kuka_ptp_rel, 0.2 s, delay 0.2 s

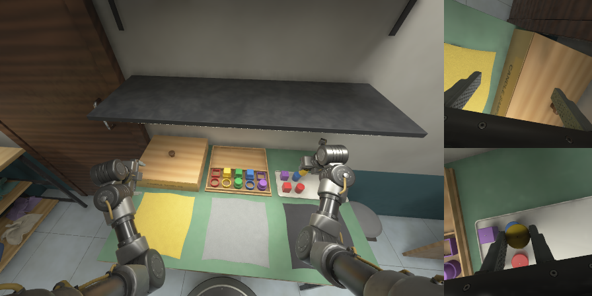R joints 25 1 27 93 -27 -94 4, 605 -390 891, 41 -3 -91, -8 -100 0, 35. L joints 16 -8 28 112 -11 -97 -108, 540 355 902, 48 0 -88, 88 0 48, 110. Torso joints 818. Base. Head 0 46. Camera 131 0 1515, 70 0 -72, 0 -100 0

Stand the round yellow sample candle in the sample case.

R: PTP_REL {A1 -1.53, A2 0.02, A3 -7.74, A4 1.79, A5 1.75, A6 -0.55, A7 5.95}
R: GRIP(30.3)
L: PTP_REL {A1 0.02, A2 -0.05, A3 0.12, A4 0.00, A5 0.01, A6 0.00, A7 -0.12}
